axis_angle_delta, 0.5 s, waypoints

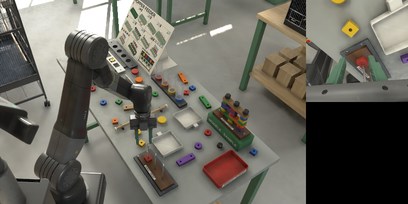R 307 -281 78, -34 -5 -94, 13 -99 1, 44. Base. Camera -506 -339 1143, 70 2 -71, 4 -100 1

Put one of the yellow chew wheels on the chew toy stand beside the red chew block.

position: 8.2 2.5 0.4; rotation: 0.01 0.01 -1.00 40.5; gripper: 5.0
